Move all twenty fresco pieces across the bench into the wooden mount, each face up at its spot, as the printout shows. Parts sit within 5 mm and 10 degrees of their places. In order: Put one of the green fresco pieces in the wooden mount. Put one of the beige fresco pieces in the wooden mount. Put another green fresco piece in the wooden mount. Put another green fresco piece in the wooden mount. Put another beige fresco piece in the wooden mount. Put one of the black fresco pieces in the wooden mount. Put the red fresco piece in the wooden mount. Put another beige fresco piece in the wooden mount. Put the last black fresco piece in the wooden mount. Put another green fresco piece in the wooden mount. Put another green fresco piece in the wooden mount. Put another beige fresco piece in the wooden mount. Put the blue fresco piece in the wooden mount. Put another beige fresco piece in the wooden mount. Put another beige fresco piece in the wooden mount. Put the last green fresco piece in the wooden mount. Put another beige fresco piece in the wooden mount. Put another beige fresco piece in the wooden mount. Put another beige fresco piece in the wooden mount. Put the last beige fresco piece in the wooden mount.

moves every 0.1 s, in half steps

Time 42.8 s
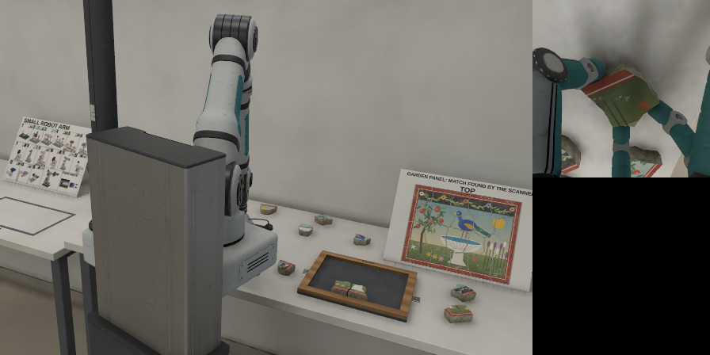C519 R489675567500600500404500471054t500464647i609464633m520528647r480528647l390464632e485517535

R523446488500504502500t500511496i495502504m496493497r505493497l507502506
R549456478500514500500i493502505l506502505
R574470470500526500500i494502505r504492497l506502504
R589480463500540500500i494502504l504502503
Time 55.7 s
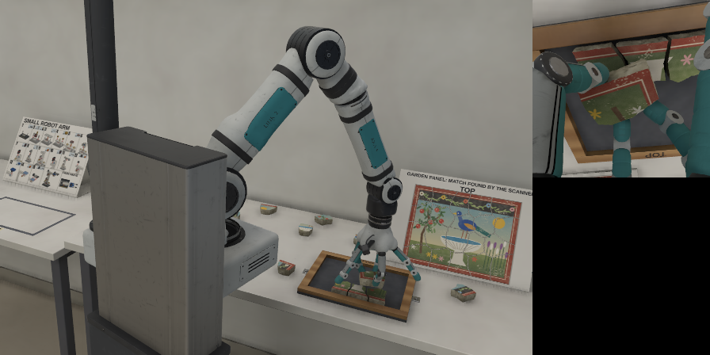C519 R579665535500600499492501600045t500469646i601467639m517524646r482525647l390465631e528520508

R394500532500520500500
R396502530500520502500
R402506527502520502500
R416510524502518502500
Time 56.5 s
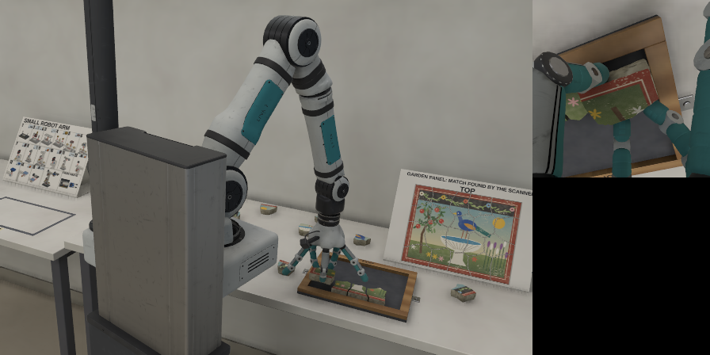C519 R551670543500600499512501599045t500469646i601467639m517524646r482525647l390465631e517515515

R500498498
hold
hold
R500502500502502498500
R500506500502504494500
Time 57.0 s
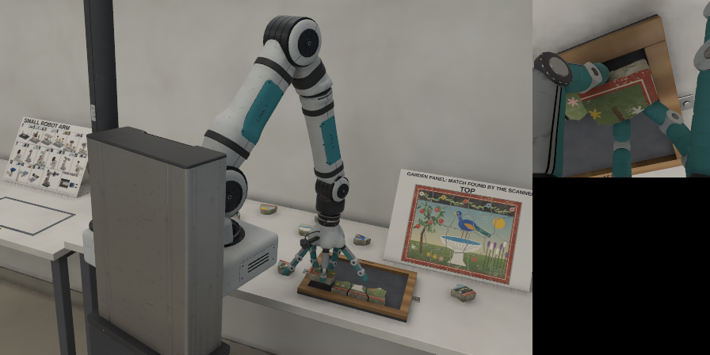C519 R551670543500600500512500599045t500469646i601467639m517524646r482525647l390465631e517516515

R500508498
R500508498
R500508498
R500508498
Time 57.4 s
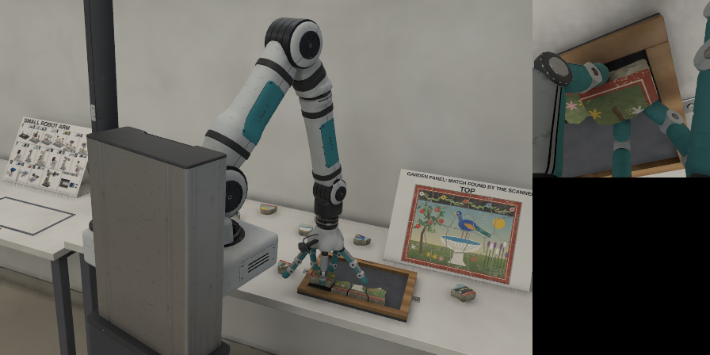C519 R551672544502600500514500599045t500469646i601467639m517524646r482525647l390465631e518517517

R500508498
R500508498
R500508498
R500508498
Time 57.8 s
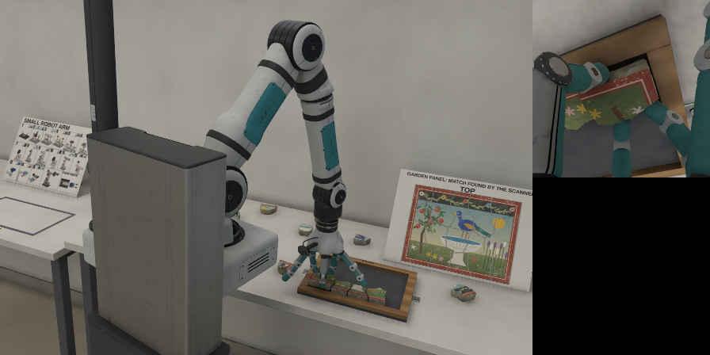C519 R551675544502600500514500599045t500469646i601467639m517524646r482525647l390465631e519518518

R500508498
R500506498
hold
R500500498
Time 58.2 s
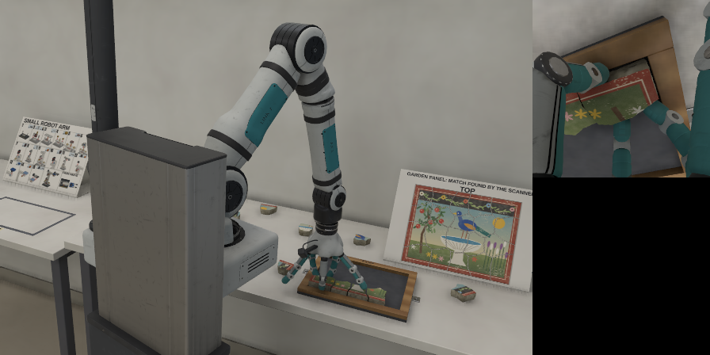C519 R551676544502600500514500599045t500469646i601467639m517524646r482525647l390465631e520519519

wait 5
R500498496
hold
hold
hold
Rt500504499i501500499m499497499r502496499l499500499
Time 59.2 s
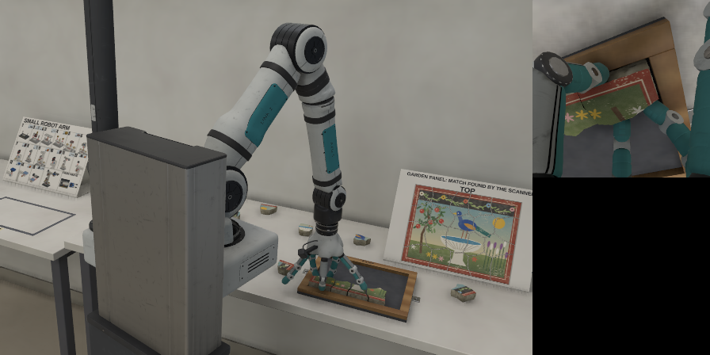C519 R551676543502600500514500599045t500469646i601467639m517524646r482525647l390465631e520519519

Rt500499500i501500500m500499500r500499500l500500499
Rm500501500r500501500l500500501
R500500498m501501500r499501500l500500501
Rt500500499m501501500l501500501
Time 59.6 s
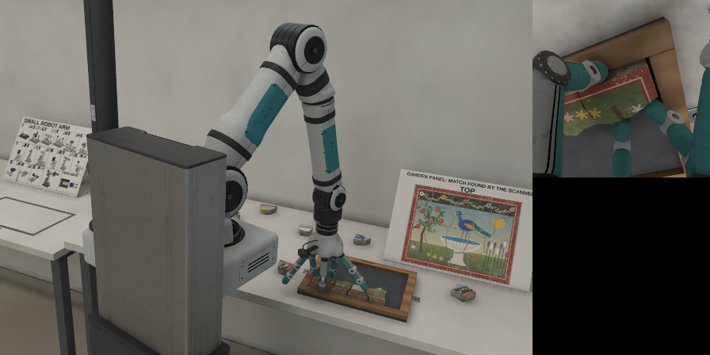C519 R551676543502600500514500599048t500467647i601467639m517525646r482527647l388464630e520519519

Rt500499500m501501500r499501500
Rt500497500m502502500r498502500l502501501
Rt500497500l498499497
Rt500497500
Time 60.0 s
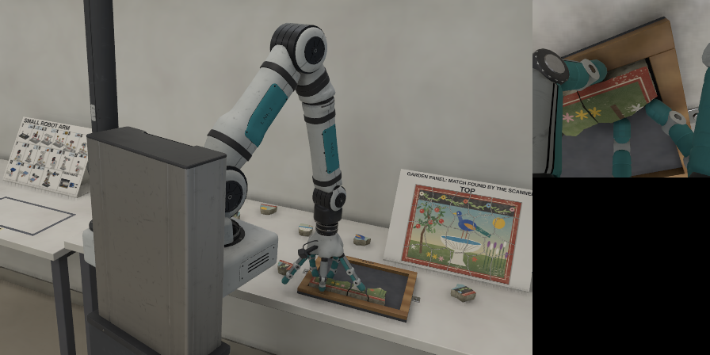C519 R551677543502600500514500599053t500465646i602467638m519527646r480529647l394466636e521519519

Rt500498500
hold
hold
R498476500t500497501m501502500r499502500
R498454506500502500500t500495500i505498496m502503500r498503499l494498495
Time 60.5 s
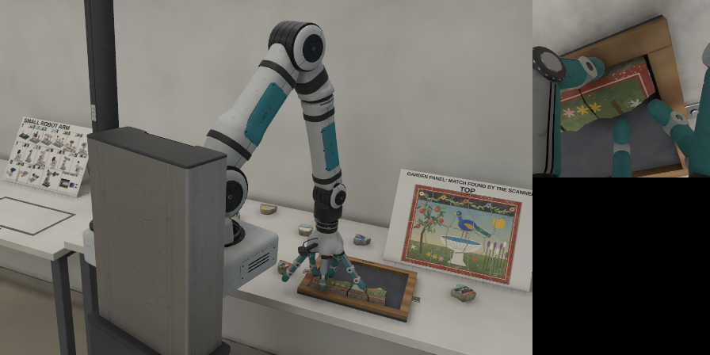C519 R551673544502600500514500599056t500462647i602467638m520528646r479530647l394466635e519518518

R498450530500506500500t500498500i508497493m503503500l494498494
R498458556500514500500i509497493r498501500
R496470583500526500500i506498494
R495482599500536502500i504499496r499500500l498499498
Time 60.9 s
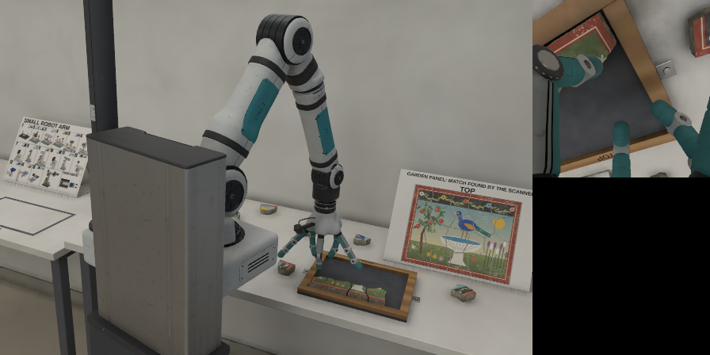C519 R550665558502600499528500596061t500461646i610464631m523531646r477531647l392465634e513515519

R496492605502544502500m500501500l495498496
R496498605502546502500
R494500603502546502500
R494502603502548500500i501500500
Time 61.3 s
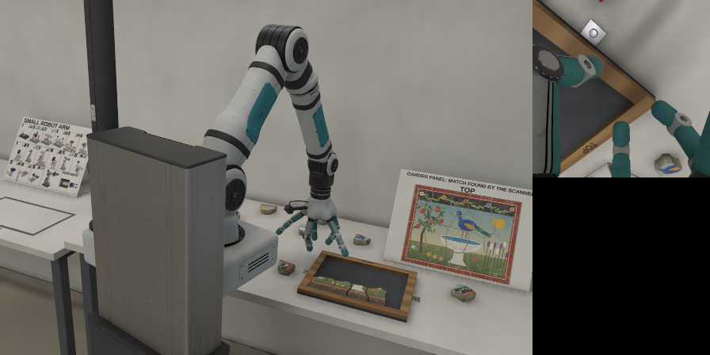C519 R549665581501600499559500580062t500461646i612463629m522531646r477531647l388463630e512521530

R496502605502548500500
R496502605502546502500
R496502603502546502500
R496504603502546500500
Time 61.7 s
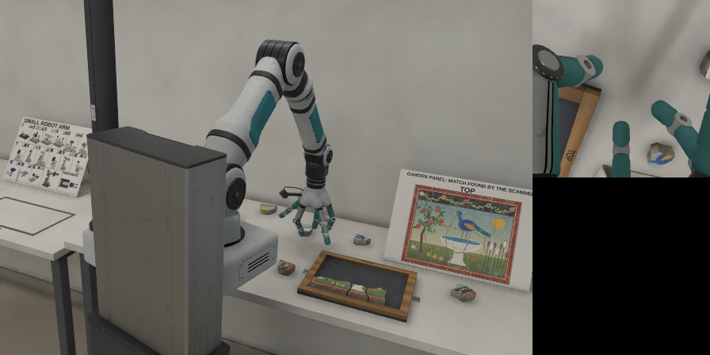C519 R548666604501600499584500554062t500461646i613463629m522531646r477531647l387463629e512530541

R496504603502546500500
R498502602502546500500
R497502594502544500500
R496502581502540500500
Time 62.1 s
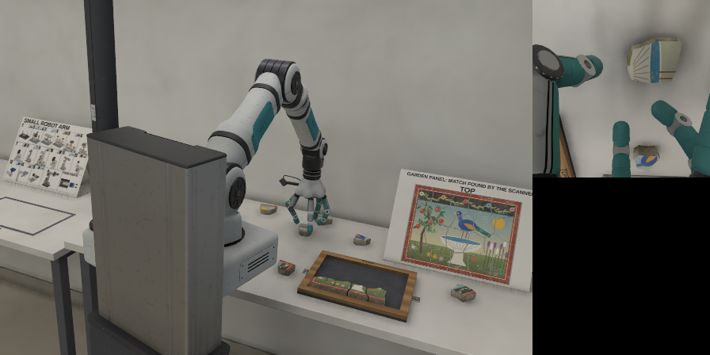C519 R547667626500600498597500523062t500461646i613463629m522531646r477531647l387463629e511542552

R499500560504530500500
R499498540504520500500
R499498518
hold
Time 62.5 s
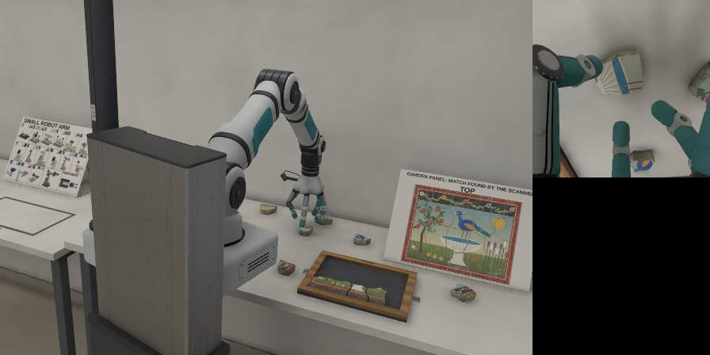C519 R546668634500600500599500511062t500461646i613463629m522531646r477531647l387463629e511549556

R500498498
hold
R500500498
R502512498
R504526498500502500500
R504540498
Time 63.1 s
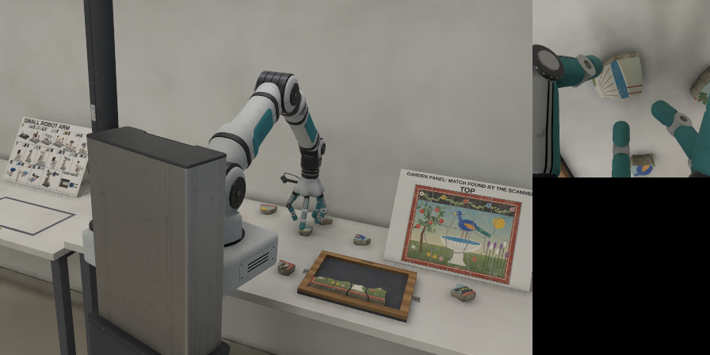C519 R546671634500600500599500510062t500461646i613463629m522531646r477531647l387463629e512551557

R502544498
R502538496
R500526496
R500512496
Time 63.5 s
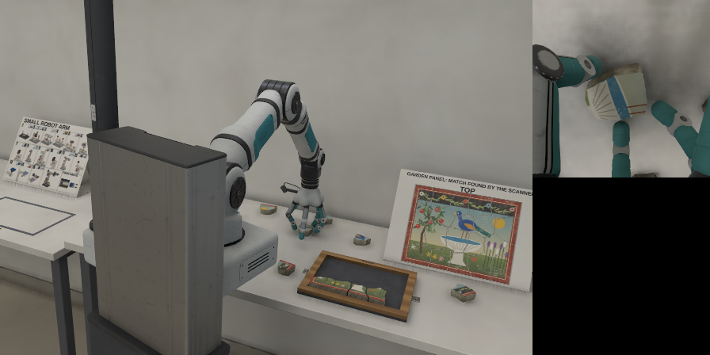C519 R547679634500600500599500510062t500461646i613463629m522531646r477531647l387463629e513556559

hold
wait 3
Rt500503500m499498500r502497500
Rt500505500m498496500r503496500
hold
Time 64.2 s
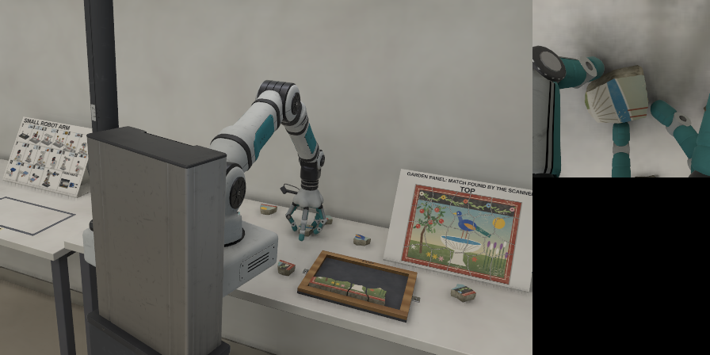C519 R547680634500600500599500510057t500464646i613463629m522530646r479529647l387463629e513556559

Rt500505500m497496500r503496500
Rt500505500m497497500r503496500
Rt500505500m497497500r503496500
Rt500499500m499499500r503496500
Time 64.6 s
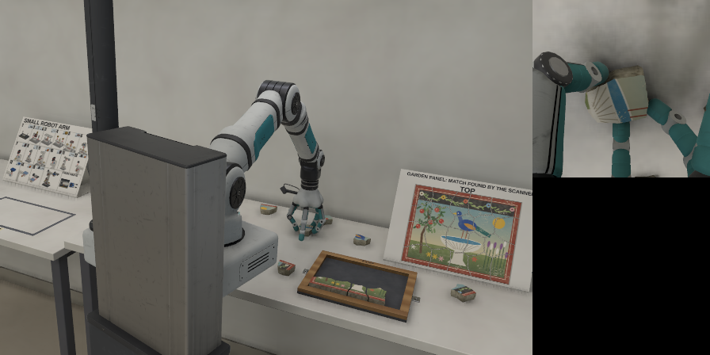C519 R547680634500600500599500510048t500467647i613463629m519527647r482525647l387463629e513556559

Rt500503499m499498499r502498499l501500501
Rt500507497i497501502m497496498r503496497l504502504
Rt500510496i494502506m495494497r504494497l506502505
R500486498i494502505r504494497l506502505
R500464498i494502505l506502505
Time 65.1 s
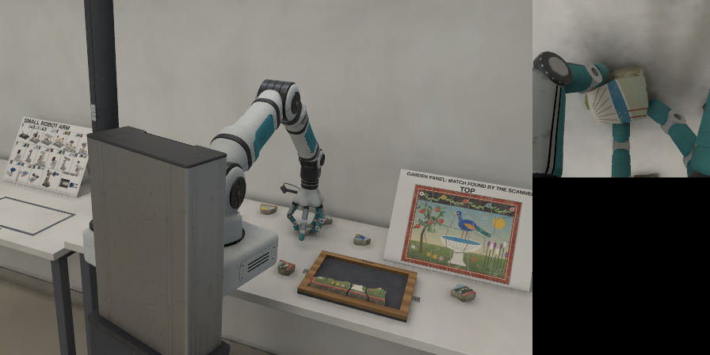C519 R547678634500600500599500510047t500469646i607465634m519526646r482525646l393465634e512556559

R503448488i494502505m496494498l506502505
R510444469i494502505r505494497l506502505
R520452444500502502500i494502504l506502504
R530466418500504502500i494502504l506502504
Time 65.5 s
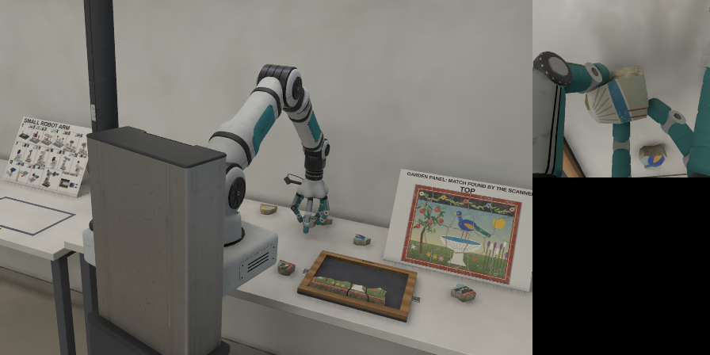C519 R550668626500600500600500509046t500469646i600468640m519526646r482525646l400468640e513545554

R535480399500504500500
R536488393500504500500i495501503m495494497l504501503
R536492391498506500500
R536496391498506500500i497501502l501500501
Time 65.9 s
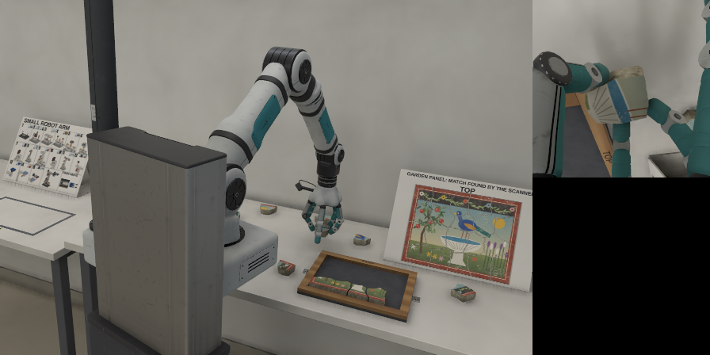C519 R558666603500600500600500505046t500469646i595469643m519526646r482525646l404469643e516534542

R536498391498506500500i498501501l497499498
R536498391500506500500
R536498393500504500500
R536498393498504500500i499501500
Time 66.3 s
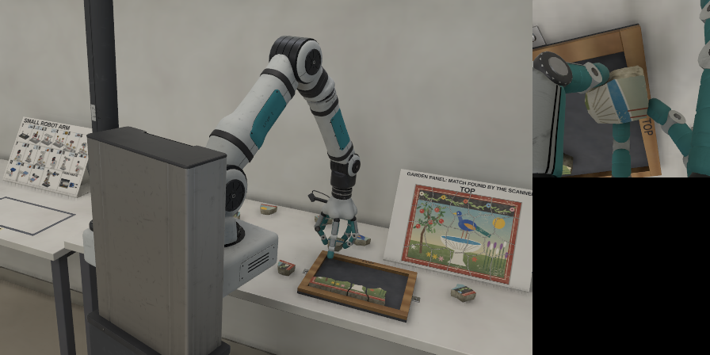C519 R566666580500600501600500502046t500469646i593470644m519526646r482525646l402468641e520527531

R536498391498506498500
R536500391500506498500i498501501
R534504397500504500500i497501501
R531508405498504500500
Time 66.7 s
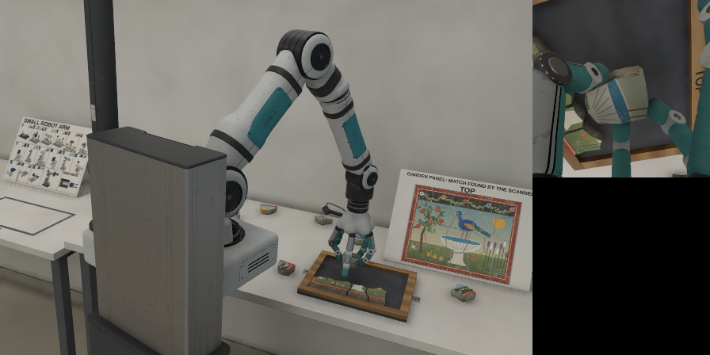C519 R574667557500600501600500498046t500469646i590471645m519526646r482525646l402468641e524523521

R525512426498504500500
R516518453498504500500
R508516473
R501508490
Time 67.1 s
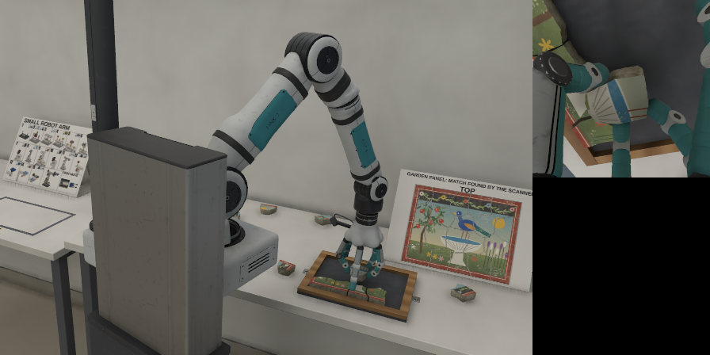C519 R577670548500600500600500496046t500469646i589471645m519526646r482525646l402468641e528523517

hold
hold
hold
R500500498
R500504498502500500500
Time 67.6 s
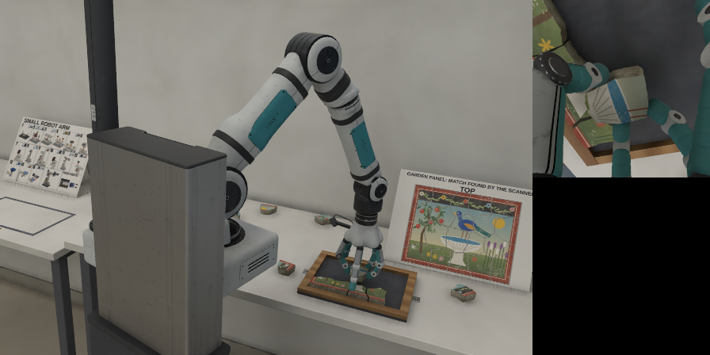C519 R577670548500600499600500496046t500469646i589471645m519526646r482525646l402468641e529524517

R500508498
R500508498
R500508498
R500508498
